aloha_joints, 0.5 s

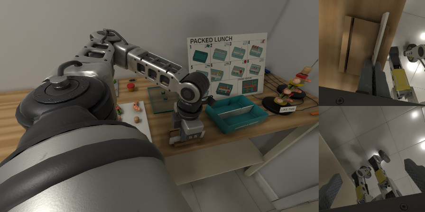R joints 149 64 -121 118 -58 100 -100, 329 -279 268, 0 0 -100, -50 -87 0, 110. L joints 88 74 -100 139 80 -82 49, 285 250 37, 0 0 -100, -29 -96 0, 3. Torso joints 402. Base. Head 59 43. Camera 83 71 421, 38 63 -68, 86 -51 0
[1.533, 1.289, -1.754, 2.432, 1.395, -1.435, 0.856, 0.02, 2.608, 1.118, -2.115, 2.053, -1.018, 1.748, -1.754, 1.00, 0.402, 0.000, 0.000, 0.000, 1.034, 0.743]

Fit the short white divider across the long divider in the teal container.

[1.585, 1.300, -1.701, 2.447, 1.482, -1.491, 0.851, 0.00, 2.608, 1.119, -2.115, 2.054, -1.018, 1.748, -1.754, 1.00, 0.402, 0.000, 0.000, 0.000, 1.033, 0.743]
